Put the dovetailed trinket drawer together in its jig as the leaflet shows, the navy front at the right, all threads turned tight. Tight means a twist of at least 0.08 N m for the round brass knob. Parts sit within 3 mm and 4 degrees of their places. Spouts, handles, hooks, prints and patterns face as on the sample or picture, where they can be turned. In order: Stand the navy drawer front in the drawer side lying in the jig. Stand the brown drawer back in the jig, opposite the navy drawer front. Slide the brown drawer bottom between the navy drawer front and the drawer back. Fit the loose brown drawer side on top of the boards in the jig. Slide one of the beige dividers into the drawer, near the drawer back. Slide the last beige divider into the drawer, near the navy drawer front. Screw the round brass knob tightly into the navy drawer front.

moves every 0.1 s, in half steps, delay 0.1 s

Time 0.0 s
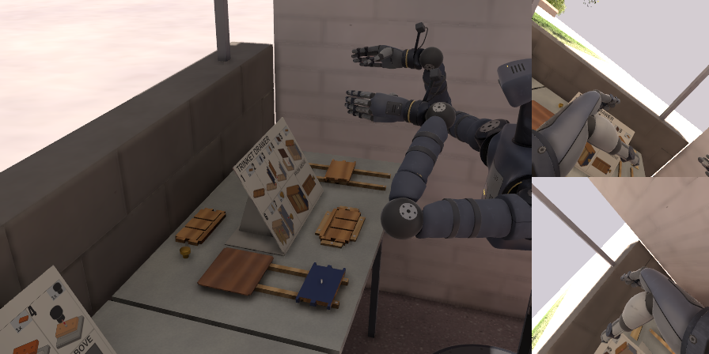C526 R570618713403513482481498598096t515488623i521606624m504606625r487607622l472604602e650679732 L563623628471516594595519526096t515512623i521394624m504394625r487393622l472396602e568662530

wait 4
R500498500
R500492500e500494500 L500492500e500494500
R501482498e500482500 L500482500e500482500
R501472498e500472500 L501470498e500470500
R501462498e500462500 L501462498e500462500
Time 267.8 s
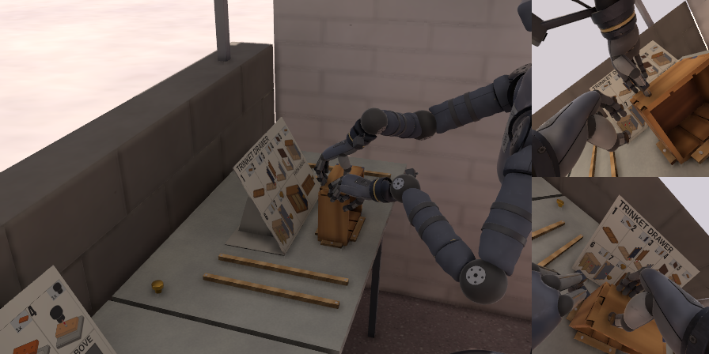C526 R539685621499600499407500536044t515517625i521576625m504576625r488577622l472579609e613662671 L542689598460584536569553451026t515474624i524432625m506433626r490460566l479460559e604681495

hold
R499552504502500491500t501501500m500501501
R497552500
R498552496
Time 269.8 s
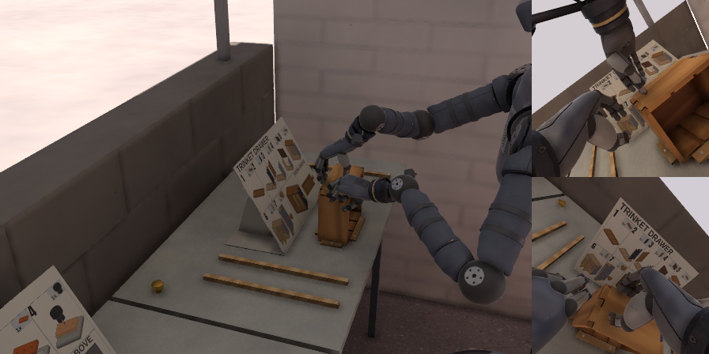C526 R539683620502600499407502536044t515518624i521576626m505577625r488577622l472579609e612661669 L542689598460585535569553451026t515474624i524432625m506433626r490460566l479460559e604681495

hold
R512502531
R525502564e528506559
R531502576
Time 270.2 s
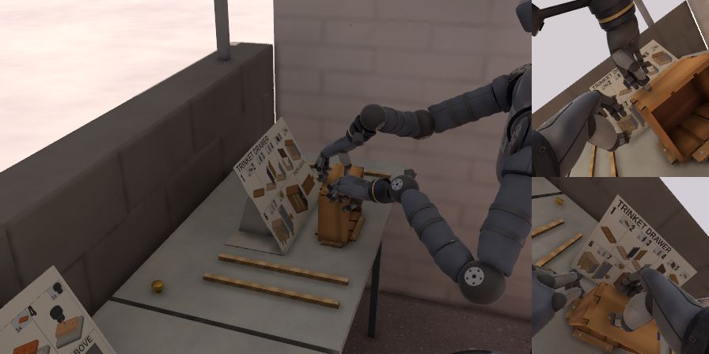C526 R541683625502600499407502536044t515518624i521576626m505577625r488577622l472579609e613662672 L541689598460585536569553451026t515474624i524432625m506433626r490460566l479460559e604681495

R529504574
R528504573
R525502566
R520502547
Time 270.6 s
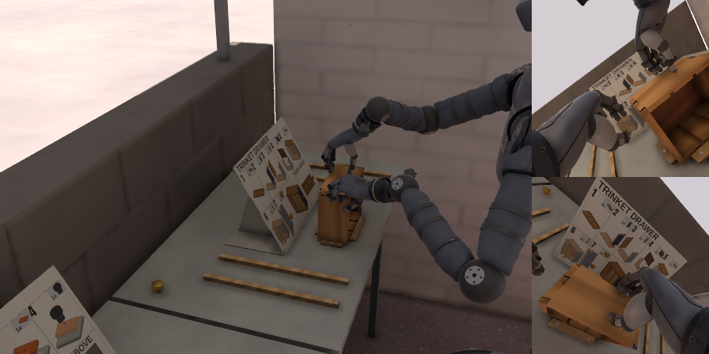C526 R547683641501600499407502536044t515518624i521576626m505577625r488577622l472579609e622663685 L542689598460585536569553451026t515474624i524432625m506433626r490460566l479460559e604681495

R510502527
R504510511
R502520501
R498520499
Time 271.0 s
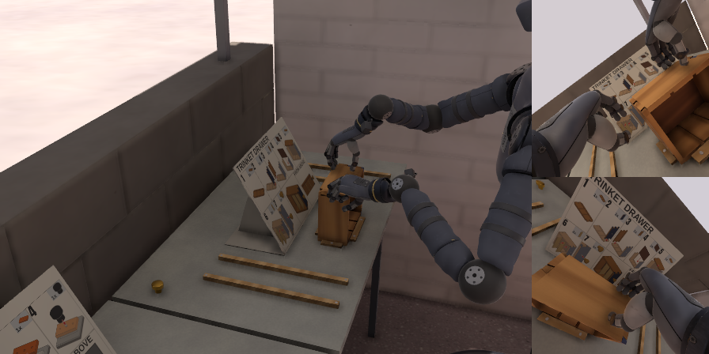C526 R549685647501600499407502536044t515518624i521576625m505577625r488577622l472579609e626664691 L542689598460585535569553451026t515474624i524432625m506433626r490460566l479460559e604681495

R501522498i500501500
R501530498
R500538497
R500540497m499500500
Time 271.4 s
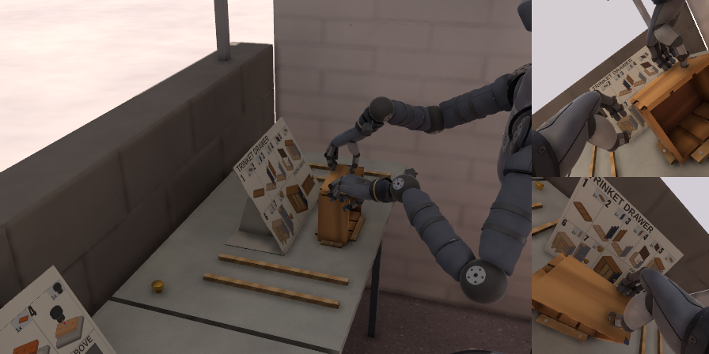C526 R549686647499600499407500537043t515518624i520575625m504576625r488577622l472579609e627665691 L542689598460584536569553451026t515474624i524432625m506433626r490460566l479460559e604681495

R500540497i501502501
R498540493i502502501
R495540486
R493540482t501500501m500500501
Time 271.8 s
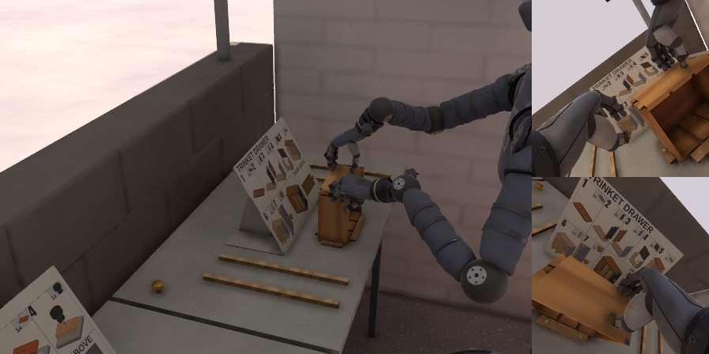C526 R549686647499600499407500537043t514517624i520575625m504576625r488577622l472579609e627666690 L543689598460584536569553451026t515474624i524432625m506433626r490460566l479460559e604681495

R493540480
R494540478t505500502
R496538479t508500502i502503502
R497524488t510500501e498500499
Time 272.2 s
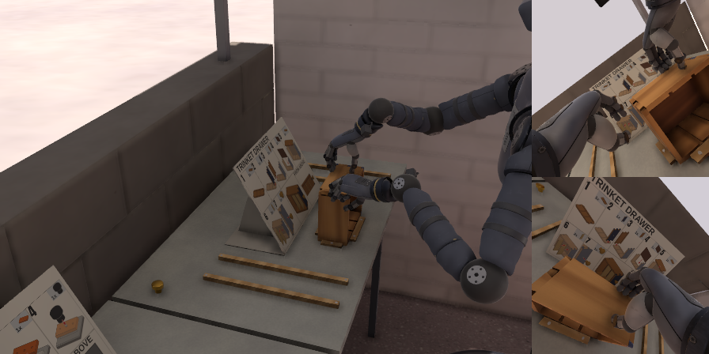C526 R548686644499600499407500537044t508517624i520576625m503575625r488577622l472579609e626666689 L543689599460584535569553451026t515474624i524432625m506433626r490460566l479460559e604681495

R500508497t511500501i503502501m501501500
R500494500t508500500
R499484494t501500500
R488484466t497500500i499499500
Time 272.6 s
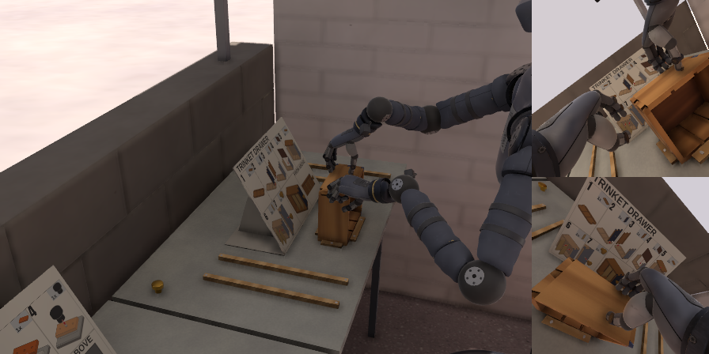C526 R548684644501600499407502536045t519517625i523578626m504576625r488577622l472579609e625664689 L541689598460585535569553451026t515474624i524432625m506433626r490460566l479460559e604681495

R478494436t496500499i498498499
R471502421
R471506426
R482510457t499500500
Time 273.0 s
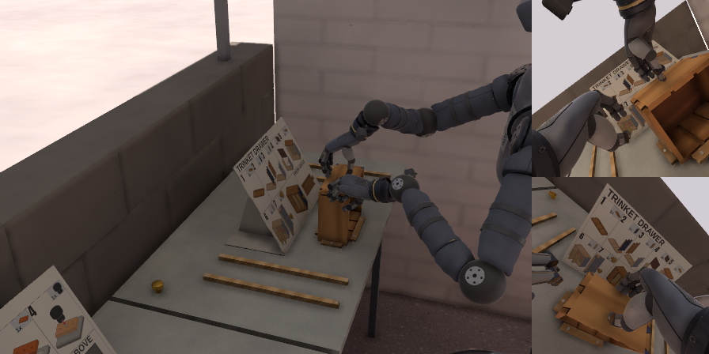C526 R543683630502600499407502536044t516517624i521576625m504576625r488577622l472579609e617663679 L542689598460585535569553451026t515474624i524432625m506433626r490460566l479460559e604681495

R497514488
R503518502
R503524502
R502542504i499500500
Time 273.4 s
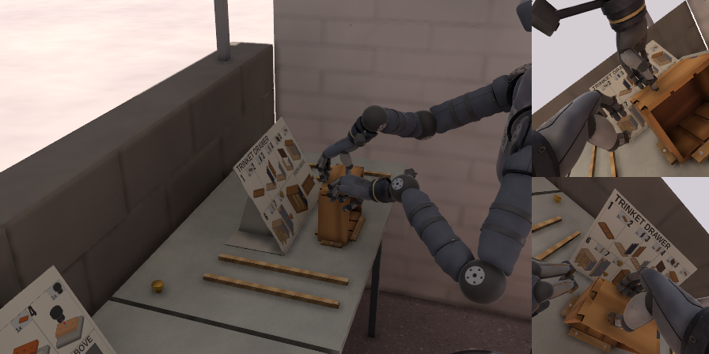C526 R541685626500600499407501536044t515517624i522576625m504576625r488577622l472579609e615663675 L542689598460585535569553451026t515474624i524432625m506433626r490460566l479460559e604681495

R500556503m499500500e512516507
R502560504
Rt501502500
R500560503t501509499i500496500m500498500
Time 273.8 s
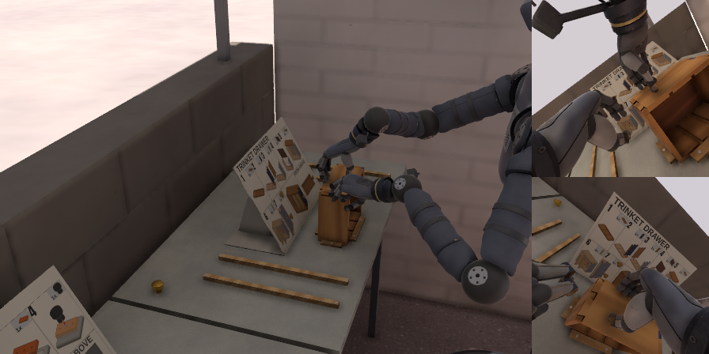C526 R541685626498600498407498536045t514516624i521576624m504576624r488577622l472579609e616663675 L543689598460584536569554451026t515474624i524432625m506433626r490460566l479460559e604681495

R498560499t502518497i500492500m500496500
R498560496t503527495i500488499m501494500
R498560493
R499558492t502515497i500491500
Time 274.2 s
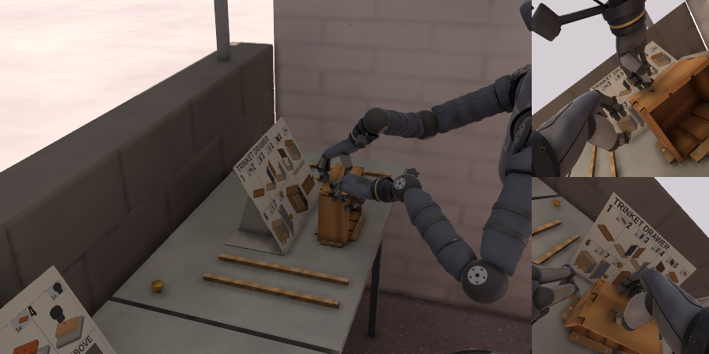C526 R541686626497600499407497537026t515531622i520572624m504571624r488577622l472579609e615664675 L543689598460584536569554451026t515474624i524432625m506433626r490460566l479460559e604681495

R502552487t500497501i501497501m500502501
R508530489t498477505i501508503m500510503
R509506492t498477505i502510504m500512504
R502492494t499477503i502509503m500511503
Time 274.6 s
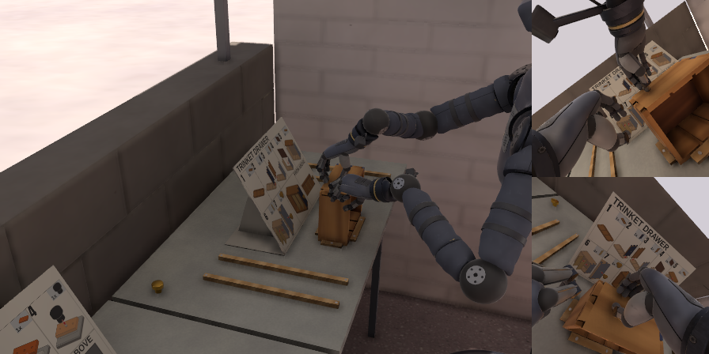C526 R541685625498600499407498537027t516531622i520573624m504572624r488577622l472579609e615664674 L542689599460584535569553451026t515474624i524432625m506433626r490460566l479460559e604681495

R498484499t500484501i502507502
R500484503t500496500i501503500m500502500
Rt500503500i500498499m500497499
Ri499496499m500496499
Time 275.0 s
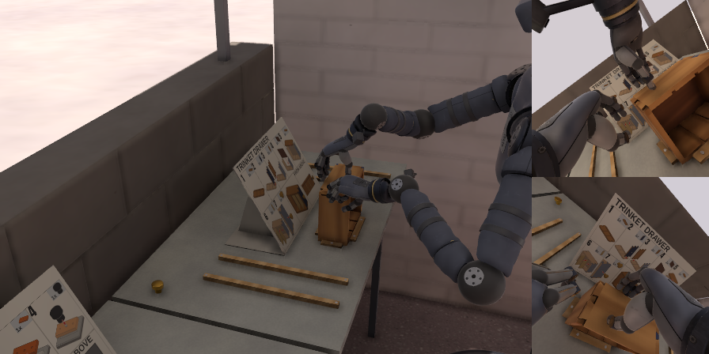C526 R541683624501600499407502536053t515513624i522580626m504581626r488577622l472579609e614662673 L541689598460585535569553451026t515474624i524432625m506433626r490460566l479460559e604681495

R502500501
R500502500m500498500
Rt500501500
hold
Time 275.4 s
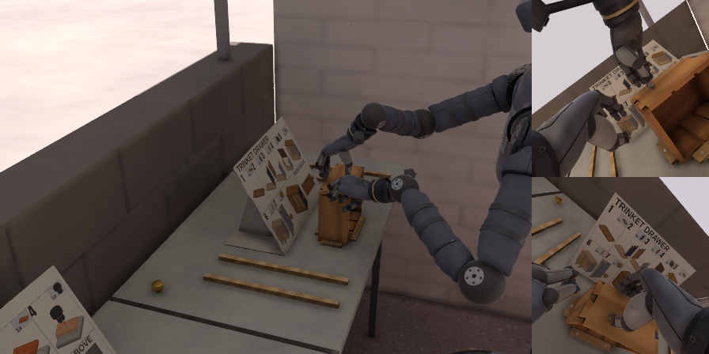C526 R541683625502600499407502536045t515517624i521577626m504577626r488577622l472579609e614662673 L541689598460585535569553451026t515474624i524432625m506433626r490460566l479460559e604681495

hold
hold
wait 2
R511500526
R520502553500498500500
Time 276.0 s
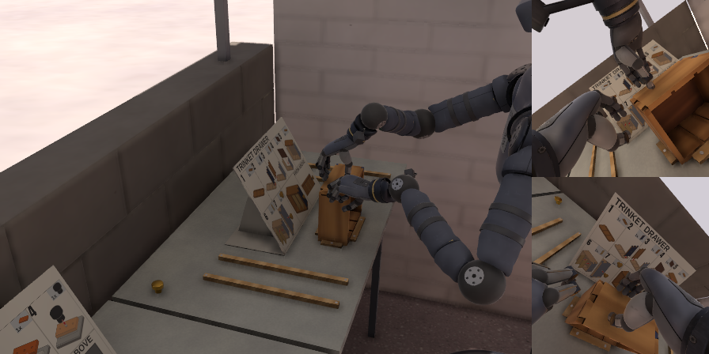C526 R541683625502600499407502536044t515517624i521577626m504576626r488577622l472579609e614662673 L542689598460585535569553451026t515474624i524432625m506433626r490460566l479460559e604681495

R525504564
R523502562e532502551
R522502561
R521502556
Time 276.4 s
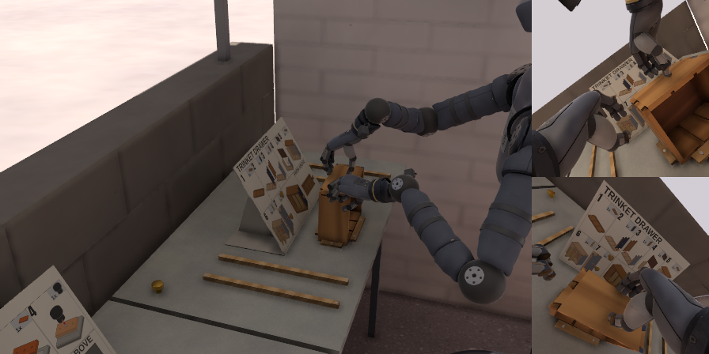C526 R546683637501600499407502535044t515517624i521577626m504576626r488577622l472579609e620663684 L542689599460585535569553451026t515474624i524432625m506433626r490460566l479460559e604681495

R516502539
R509502522
R504512511
R500522503
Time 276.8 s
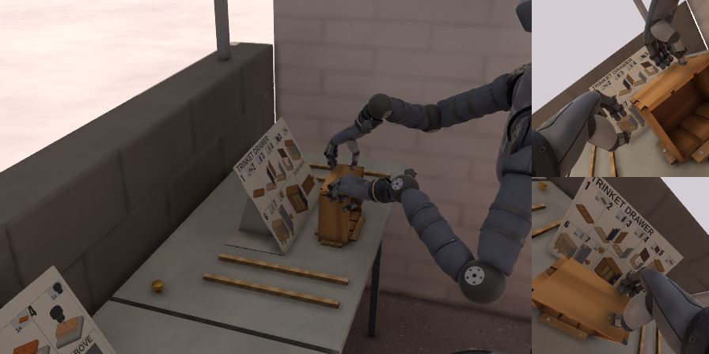C526 R549683646502600499407502535044t515517624i521577626m504576626r488577622l472579609e626664691 L542689598460585535569553451026t515474624i524432625m506433626r490460566l479460559e604681495

R500520500
R501520498
R501530498
R501540498i501500500
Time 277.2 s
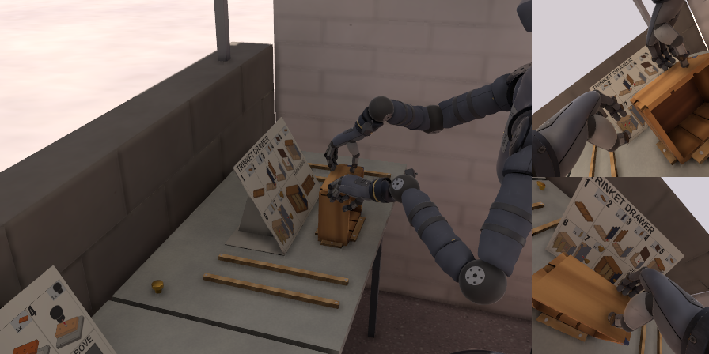C526 R549685647500600499407500536044t515517624i520576625m504576625r488577622l472579609e627665691 L542689598460584536569553451026t515474624i524432625m506433626r490460566l479460559e604681495

R501542498
Rm500501500
R498540493
R494540488
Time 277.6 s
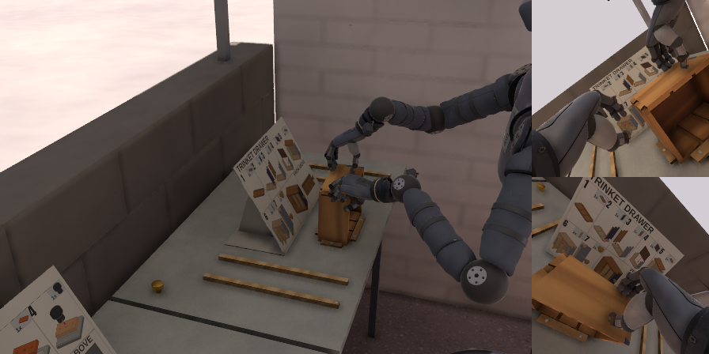C526 R549686647499600499407500536044t515517624i520576625m504576625r488577622l472579609e628665691 L542689598460584536569553451026t515474624i524432625m506433626r490460566l479460559e604681495

R495540484
R494540481i502500501
R494540478t505501501
R496538479t508502501
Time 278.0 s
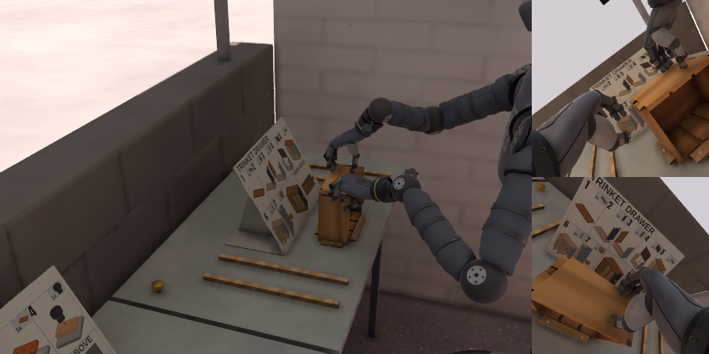C526 R549686645499600499407500536044t509517624i520576625m504576625r488577622l472579609e626666689 L543689598460584535569553451026t515474624i524432625m506433626r490460566l479460559e604681495

R497524488t510502502
R501506496t511502501i502501501
R501492498t509502501
R498482493t504501500i501500501e488484499
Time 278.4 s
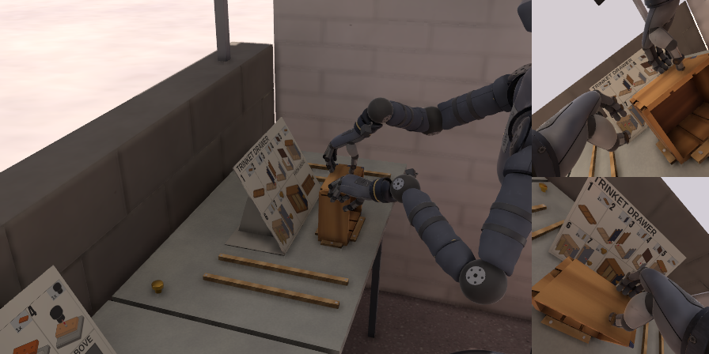C526 R548685644501600499407501536044t516518625i521576625m504577625r488577622l472579609e625665688 L542689598460585535569553451026t515474624i524432625m506433626r490460566l479460559e604681495

R485484456t498500499
R473494420t496499499i499500499
R466502402i499500499
R465504406t498499500
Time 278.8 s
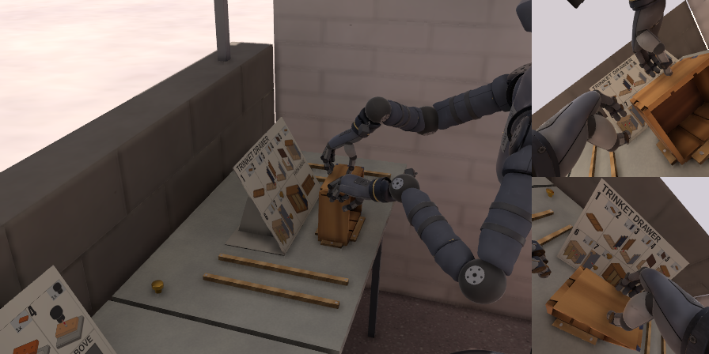C526 R545683635502600499406502535043t517518624i522576626m504577625r488577622l472579609e619663682 L542689598460585535569553451026t515474624i524432625m506433626r490460566l479460559e604681495

R478510443
R494516485
R502520504
R504526505
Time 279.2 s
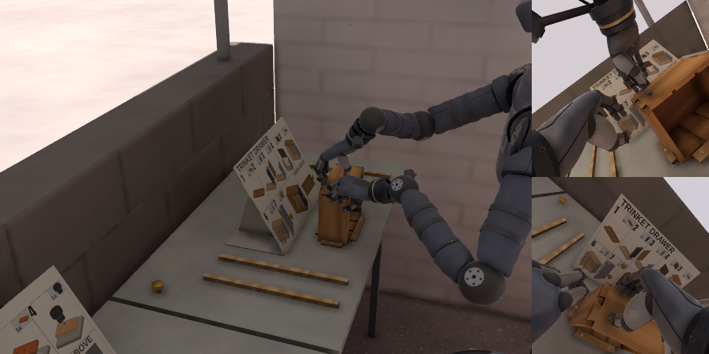C526 R540685621502600499407502536044t516517624i521576625m504577625r488577622l472579609e613662671 L541689598460585536569553451026t515474624i524432625m506433626r490460566l479460559e604681495

R503546502m500499500e512516507
R502564504t499500500i499499500e515520506
R504568505i499500501m500500501
R502568507
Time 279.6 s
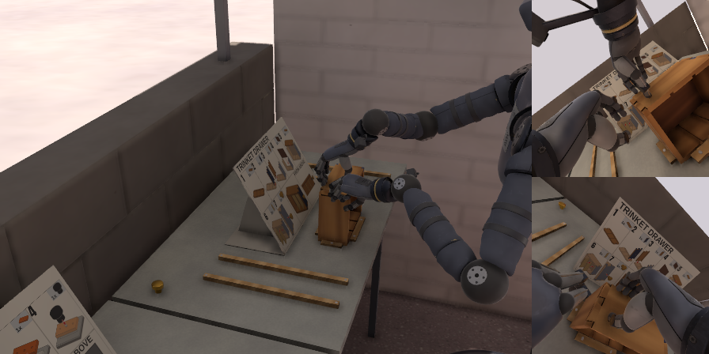C526 R540685621497600499406498535045t515516624i522575624m504575624r488577622l472579609e614663671 L543688598460584536569554451026t515474624i524432625m506433626r490460566l479460559e604681495

R499568504
R499568502t500503500i499501502
R498568499i499502502m501502502
R498568496t501504501
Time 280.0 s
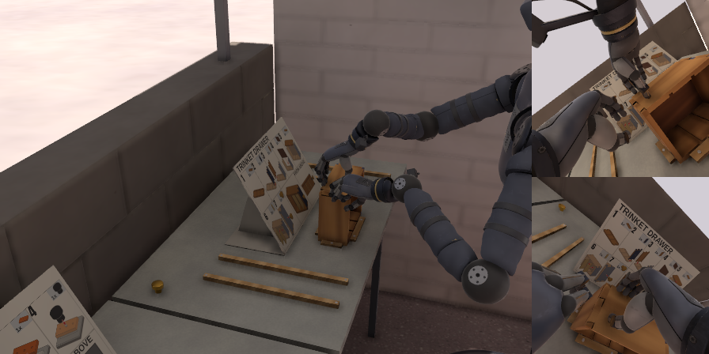C526 R539685621496600498407497536044t514515624i521574624m503575624r488577622l472579609e614663671 L543689598460584536569554451026t515474624i524432625m506433626r490460566l479460559e604681495

R498568496m501503503
R496564495t503505501i501503503
R498540499i501504502
R502514501t504505500m501504502
